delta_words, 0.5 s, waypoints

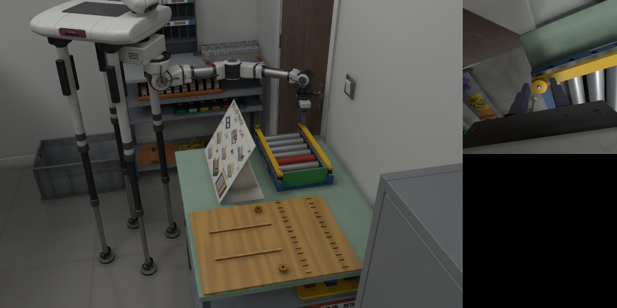R 328 1059 1947, 0 100 0, 9 0 -100, 40. Base. Camera 1169, -1 54 84, 100 2 0

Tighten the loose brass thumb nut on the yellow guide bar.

R left 1 down 1 away 1 ccw 61 B500500500
